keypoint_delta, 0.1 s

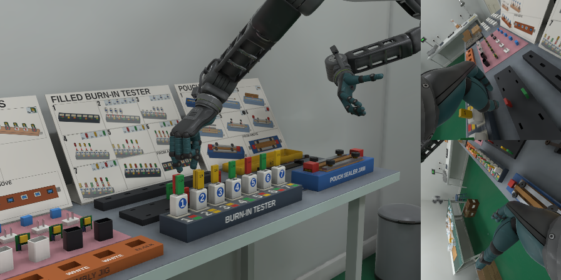R 451 134 1482, 58 -2 -81, -59 68 -43, 96, tips 15 -12 123, 21 106 124, 4 106 125, -13 107 122. L -57 278 1184, 1 100 0, 69 -1 73, 15, tips 15 -26 125, 16 -68 125, 6 -44 73, -10 -40 66. Base. Camera 391, 0 18 98, 100 0 0

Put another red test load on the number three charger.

R500500500t500500500i500500500m500500500r500500500 L497526511496500498502499504t500500500i500501500m500500501r500499500 B500500500
